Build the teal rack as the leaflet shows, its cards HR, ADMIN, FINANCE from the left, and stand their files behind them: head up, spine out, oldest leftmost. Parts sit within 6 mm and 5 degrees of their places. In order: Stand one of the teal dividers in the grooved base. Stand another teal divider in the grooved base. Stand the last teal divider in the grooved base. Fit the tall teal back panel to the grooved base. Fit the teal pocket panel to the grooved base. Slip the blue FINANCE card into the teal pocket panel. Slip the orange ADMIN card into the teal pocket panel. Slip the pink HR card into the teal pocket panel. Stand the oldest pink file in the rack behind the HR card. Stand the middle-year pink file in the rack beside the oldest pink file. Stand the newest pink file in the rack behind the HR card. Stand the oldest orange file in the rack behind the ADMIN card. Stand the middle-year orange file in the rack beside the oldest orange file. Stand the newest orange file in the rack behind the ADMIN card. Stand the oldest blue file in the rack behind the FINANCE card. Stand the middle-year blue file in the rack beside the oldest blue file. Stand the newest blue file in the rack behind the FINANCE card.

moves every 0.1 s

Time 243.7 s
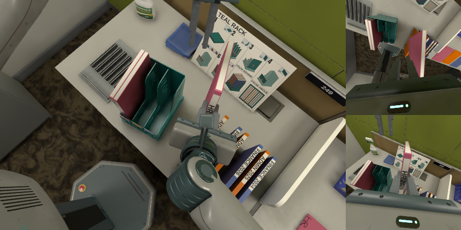C575 R520648297522565572595502469018e553599179 L514633331493594466598500481022e435589349

R458503530509487496500e501519531 L497499499
R470501521507491497500e500515522
R483500511
R491499504
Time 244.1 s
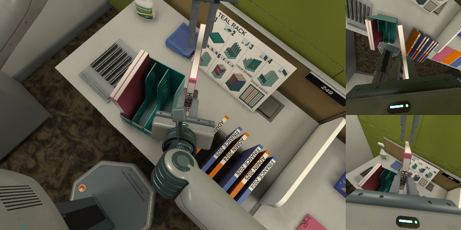C575 R509650306516558580598500480018e553603188 L513633331493594466598500481022e434589350

R497498500502499499500
hold
hold
hold
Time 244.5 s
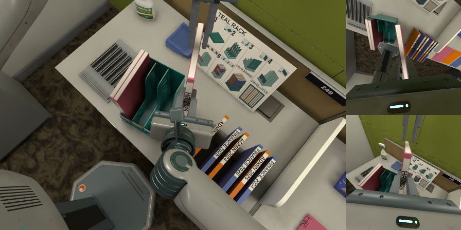C575 R509650306515558580598500481018e553604188 L513633331493594466598500481022e434589350

hold
hold
L497499500
R498497499502500500500
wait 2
